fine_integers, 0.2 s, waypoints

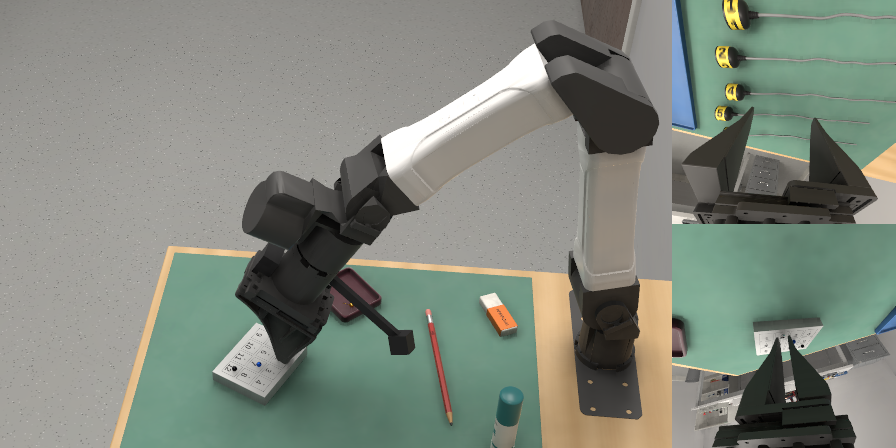R 429 -232 835, 51 4 -86, 11 99 11, 12. L 396 293 912, 2 -4 -100, -11 99 -4, 75. Camera 315 614 1797, 5 -74 -67, -100 -9 1
42928,-23152,83521,1854,26055,1086,1180,39636,29277,91211,-1665,31195,-588,7500

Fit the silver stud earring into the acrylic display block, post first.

42846,-23168,83815,1854,26020,1095,1180,39638,29252,91213,-1653,31195,-588,7500
